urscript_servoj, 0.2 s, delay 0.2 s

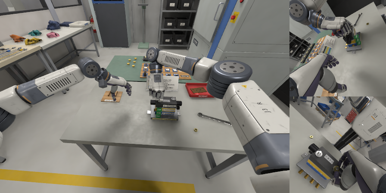R joints 95 11 -100 53 124 -114 -138, 557 -95 121, -1 2 -100, -100 -4 1, 11, tips 18 28 107, 18 65 108, 7 43 74, -10 40 66, -21 39 60. L joints 82 43 -78 97 91 -60 -9, 577 103 128, 0 0 -100, -49 87 0, 71, tips 15 -4 125, 21 -89 126, 4 -89 126, -12 -90 122, -28 -92 108. Torso joints 556. Base. Head -2 43. Camera 133 -3 532, 73 -3 -68, -4 -100 0
servoj([1.6506, 0.1979, -1.7516, 0.9207, 2.1697, -1.9824, -2.4032]) # right
rq_move(226) # right
set_thumb([0.018, 0.028, 0.107]) # right
set_index([0.018, 0.065, 0.108]) # right
set_middle([0.007, 0.043, 0.074]) # right
set_ring([-0.010, 0.040, 0.066]) # right
set_little([-0.021, 0.039, 0.060]) # right
servoj([1.4363, 0.7507, -1.3637, 1.6871, 1.5822, -1.0527, -0.1584]) # left
rq_move(67) # left
set_thumb([0.015, -0.004, 0.125]) # left
set_index([0.021, -0.089, 0.126]) # left
set_middle([0.004, -0.089, 0.126]) # left
set_ring([-0.012, -0.090, 0.122]) # left
set_little([-0.028, -0.092, 0.108]) # left
set_torso([0.556])
set_base([0.000, 0.000, 0.0000])
set_head([-0.0429, 0.7494])

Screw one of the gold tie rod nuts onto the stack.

servoj([1.6939, 0.1497, -1.8452, 0.9213, 2.1444, -2.0103, -2.5997]) # right
rq_move(239) # right
set_thumb([0.018, 0.029, 0.106]) # right
set_index([0.018, 0.060, 0.108]) # right
set_ring([-0.010, 0.040, 0.065]) # right
servoj([1.4352, 0.7513, -1.3635, 1.6868, 1.5825, -1.0513, -0.1596]) # left
rq_move(66) # left
set_thumb([0.015, -0.003, 0.125]) # left
set_middle([0.004, -0.090, 0.126]) # left
